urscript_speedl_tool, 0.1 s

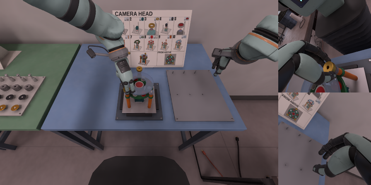R 286 305 316, 0 100 0, 35 0 94, 23, tips 13 22 105, 20 57 105, 5 57 105. L -48 354 266, 1 100 0, -53 0 85, 19, tips 14 -23 104, 20 -55 105, 5 -54 106. Base. Head 0 48. Camera 508, 0 82 57, 100 0 0

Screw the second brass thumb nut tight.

speedl(in_tool([0.000, -0.004, -0.002, 0.00, 0.00, 0.00]), a=5) # right
rq_move(183) # right
set_thumb([0.000, 0.000, 0.000]) # right
set_index([0.000, 0.000, 0.000]) # right
set_middle([0.000, 0.000, 0.000]) # right
speedl(in_tool([0.000, 0.001, -0.005, 0.00, 0.00, 0.04]), a=5) # left
rq_move(189) # left
set_thumb([0.000, 0.021, 0.000]) # left
set_index([0.001, -0.011, 0.000]) # left
set_middle([0.000, -0.016, 0.000]) # left
set_base([0.000, 0.000, 0.00])
set_head([0.00, 0.00])
